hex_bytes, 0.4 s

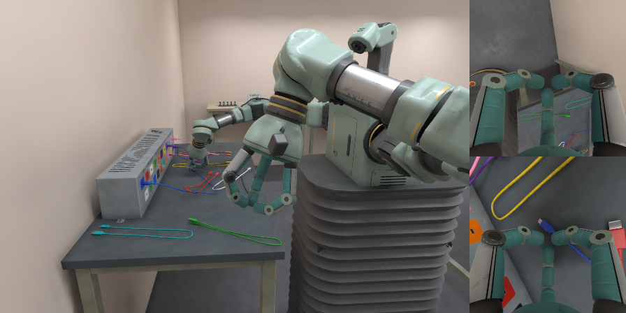R -201 458 1312, -25 86 45, 42 52 -74, 12, tips 0 -14 132, 12 7 133, -12 7 133. L 20 218 420, -35 93 -14, -85 -38 -36, 12, tips 0 14 132, 12 -7 132, -12 -7 133. Base. Camera 487, 0 30 95, 100 2 0

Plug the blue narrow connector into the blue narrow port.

81D8578EB7C67DF7CAF7B80083D8007D07DE7FF83D7DC800800800800800800800E92800800800800800800800800800800800800
